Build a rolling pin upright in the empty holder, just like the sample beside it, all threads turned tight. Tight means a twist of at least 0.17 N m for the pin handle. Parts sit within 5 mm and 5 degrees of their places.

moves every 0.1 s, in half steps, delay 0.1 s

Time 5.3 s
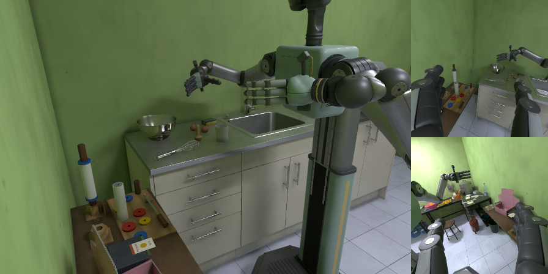C520 R493557570512510401402516490126t500425645i523574647m500574647r477574647e560567678 L540537447428507569569499572126t500576645i523426647m500426647r477426647e646583418

B561513531
B560513530
B558513529
B553512527
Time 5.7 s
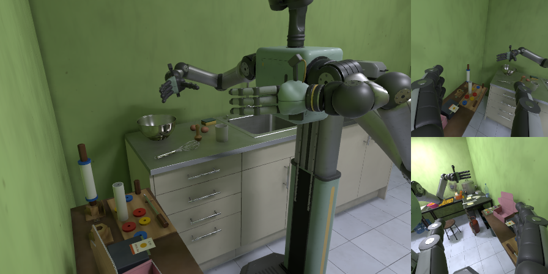C520 R469557543521510403403516481126t500425645i523574647m500574647r477574647e525567656 L527537425422507562562499579126t500576645i523426647m500426647r477426647e635583407

B549510525
B544509523
L508496505 B539508521
B533507517
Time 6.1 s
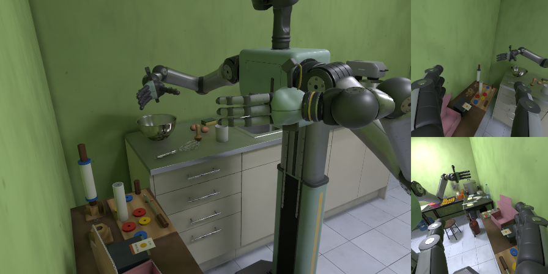C520 R451557520528510405405516474126t500425645i523574647m500574647r477574647e498567637 L518537407417507556556499583126t500576645i523426647m500426647r477426647e627583397

B527506513
B520504510
B513503507
B506501503
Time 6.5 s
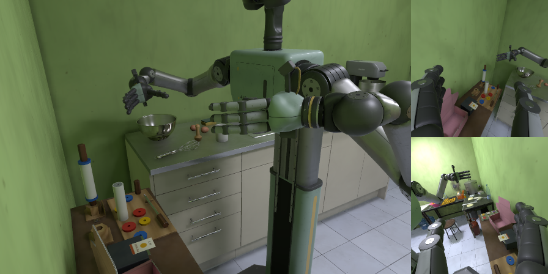C520 R443557508532510406406516470126t500425645i523574647m500574647r477574647e483567625 L514537397415507553553499585126t500576645i523426647m500426647r477426647e623583391

hold
hold
hold
hold
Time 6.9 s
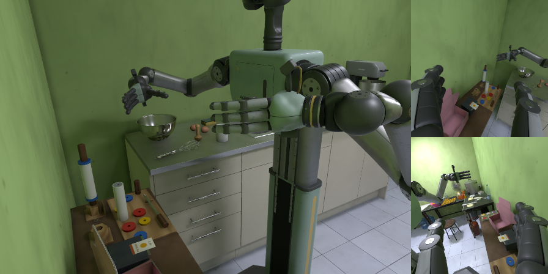C520 R443556508532510406406516470126t500425645i523574647m500574647r477574647e482567624 L514536398415507552552499585126t500576645i523426647m500426647r477426647e623583390

hold
hold
hold
hold
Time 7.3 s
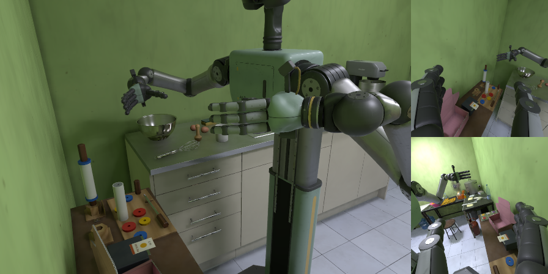C520 R443557508532510406406516470126t500425645i523574647m500574647r477574647e481567624 L514537397415507552552499585126t500576645i523426647m500426647r477426647e623583390

hold
E499501
E486512
E459536
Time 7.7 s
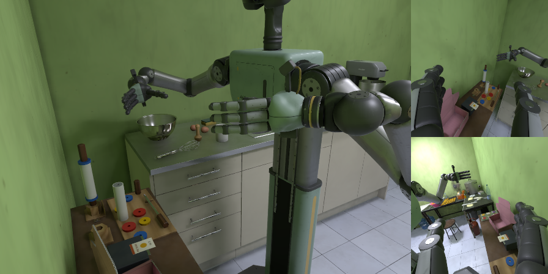C520 R443557508532510406406516470126t500425645i523574647m500574647r477574647e481567624 L514537397415507552552499585126t500576645i523426647m500426647r477426647e623583390

E427563
E404583
E401585
E419570
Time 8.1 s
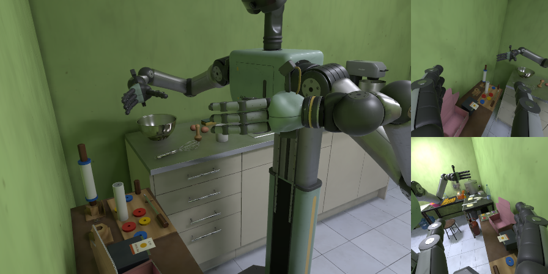C520 R443557508532510406406516470126t500425645i523574647m500574647r477574647e481567624 L514537397415507552552499585126t500576645i523426647m500426647r477426647e623583390

E450543
hold
hold
hold
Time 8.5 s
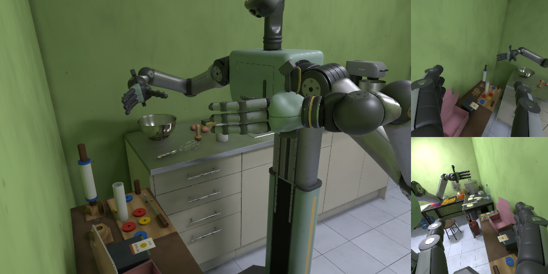C520 R443557508532510406406516470126t500425645i523574647m500574647r477574647e481567624 L514537397415507552552499585126t500576645i523426647m500426647r477426647e623583390

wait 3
Ri500501500r500501500
Ri500507497r500507497
Ri500516492r500516492
Ri500518490r500518490
